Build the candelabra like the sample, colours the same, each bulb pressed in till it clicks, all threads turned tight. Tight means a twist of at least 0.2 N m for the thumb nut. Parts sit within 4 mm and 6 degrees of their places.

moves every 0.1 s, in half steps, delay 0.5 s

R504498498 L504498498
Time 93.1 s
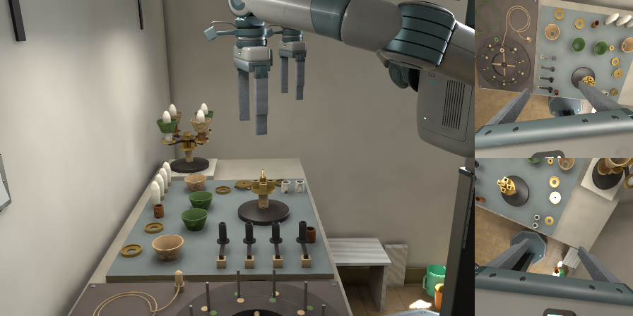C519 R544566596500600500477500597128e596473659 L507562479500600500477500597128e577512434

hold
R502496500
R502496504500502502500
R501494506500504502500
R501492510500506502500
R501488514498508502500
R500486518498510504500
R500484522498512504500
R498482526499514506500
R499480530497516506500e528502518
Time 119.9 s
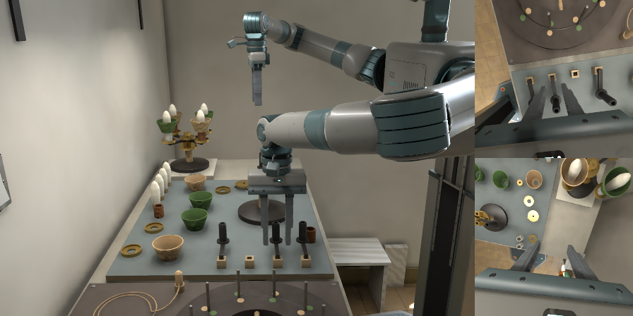C519 R516574613500600499495501600070e561522684 L519630466500600494400500505040e563542399

L502502498
L502498498500500500460
L502498498
hold
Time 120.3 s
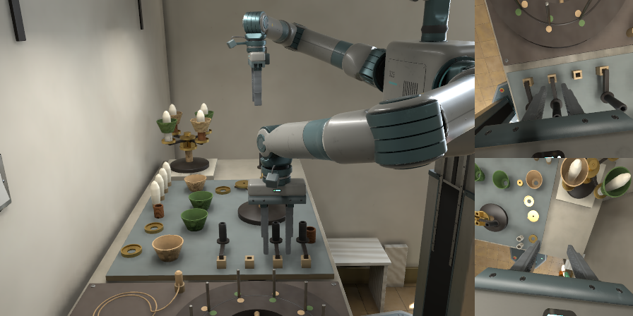C519 R516574613500600499495501600070e561522684 L519636466500600494400500505040e562545400

hold
L502496498
L502480498
L502462500
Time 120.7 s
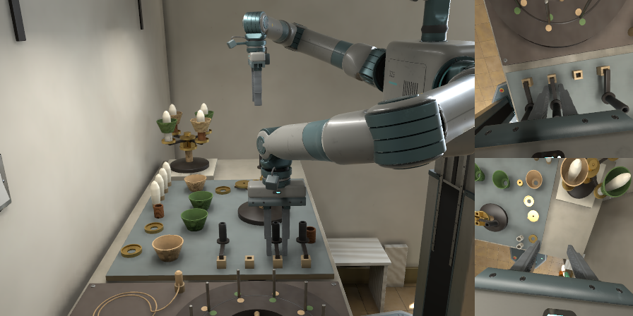C519 R516574613500600499495501600070e561522684 L519636466500600494400500505011e562545400

L502448502500502500500
L505444508500506500500
L506444524500518500500
L508448539500530500500
L509450555502542500500
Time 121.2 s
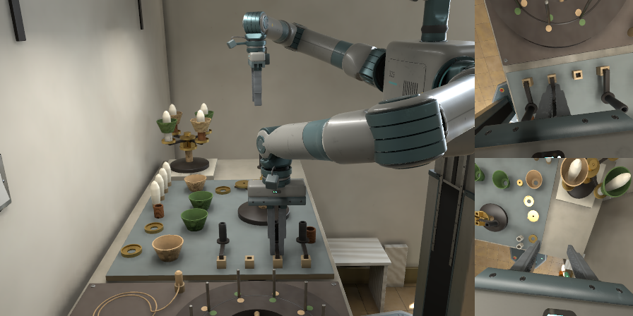C519 R516574613500600499496501600070e561522684 L519635466500600494400500505009e562545400

L510454565502548500500
L512456569502550498500
L512458571502552498500
L512458571502552500500e466474543
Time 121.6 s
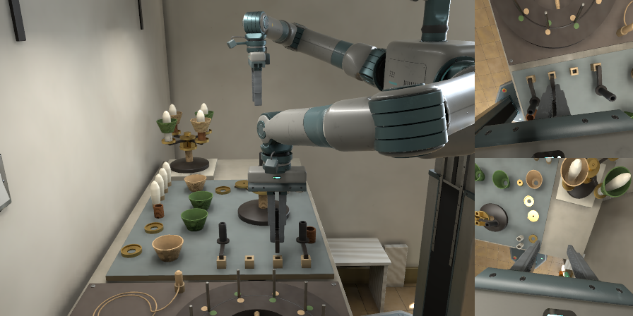C519 R516574613500600500495500600070e561522684 L520626469499600494401500513009e562540401

L512460569502552500500e468472543
L512462569502552500500
L512462571502552498500
L512460571502552498500
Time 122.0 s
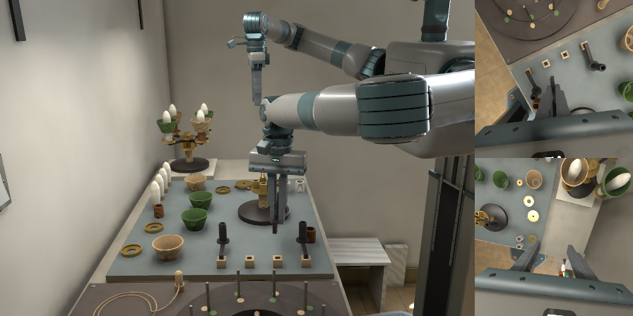C519 R516574613500600500496500600070e561522684 L521620478498600495406500535009e558537405

L512460571502552498500
L512460569502552498500
L512460569502552498500
L512460569502552498500
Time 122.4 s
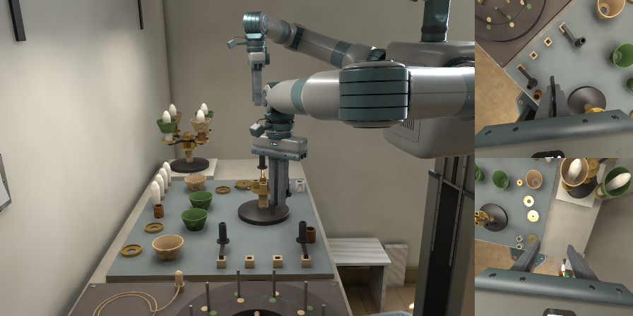C519 R516574613500600500495500600070e561522684 L522614489498600496420500560009e553533412

L512460569502554500500
L512462569502554500500e475478554
L514464569502552498500
L514466569502552498500
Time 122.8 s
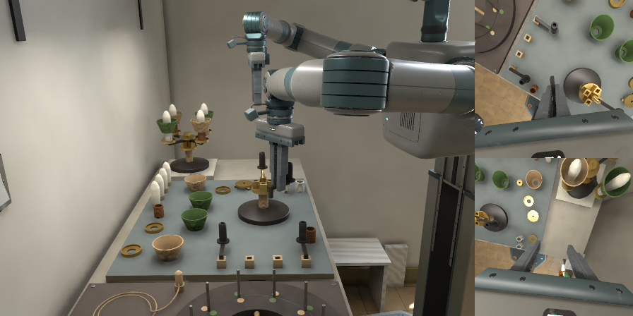C519 R516574613500600499496501600070e561522684 L524607502498600498443501582009e547529422

L514468569502552498500
L512476563502548498500
L511486557502544498500
L510508541502532500500
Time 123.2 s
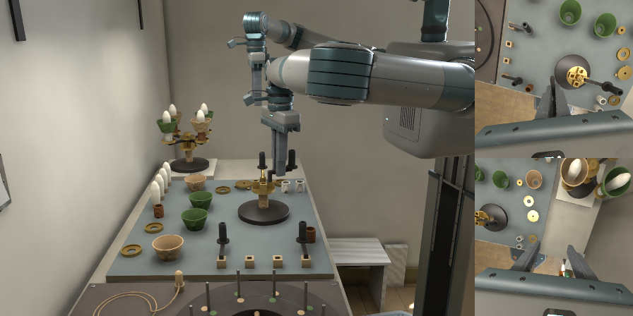C519 R516574613500600499495501600070e561522684 L525602511498600499466500594009e543527428

L506528528500522500500
L505538514
L504538504
L502526500
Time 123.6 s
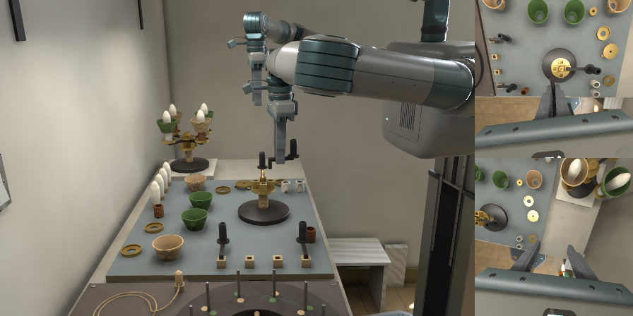C519 R516574613500600499496501600070e561522684 L527598523500600500495500600009e539524439

hold
hold
hold
hold
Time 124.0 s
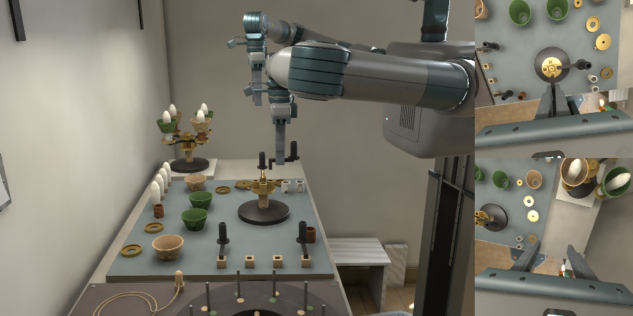C519 R516574613500600499495501600070e561522684 L528602527500600500505500600009e537527443

hold
hold
L504498498
hold
hold
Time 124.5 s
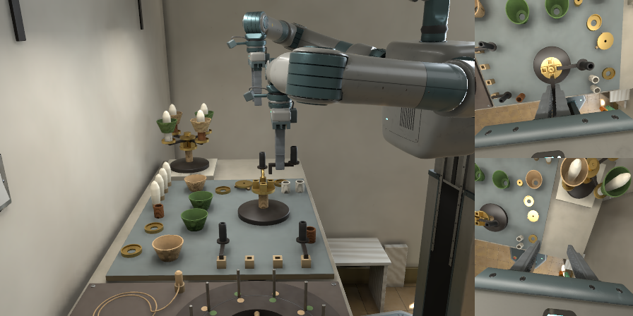C519 R516574613500600499496501600070e561522684 L527605527500600500505500600009e536529443

L504508496
L504518496
L504524496
L504522498
L504516498
L504512498
L504510498
L502508498
L502506498
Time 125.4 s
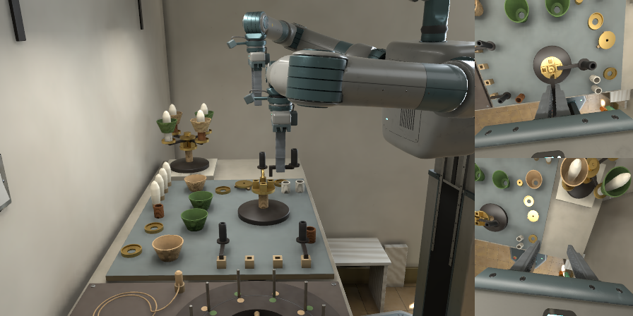C519 R516574613500600499496501600070e561522684 L528607527500600500505500600009e536531443

hold
hold
L504502496500500500500
hold
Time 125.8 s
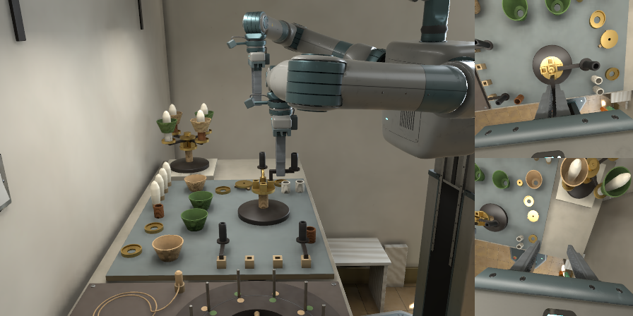C519 R516574613500600499495501600070e561522684 L528609527500600500505500600009e536532443

hold
L504510498e498500504
L504522498
L504526498
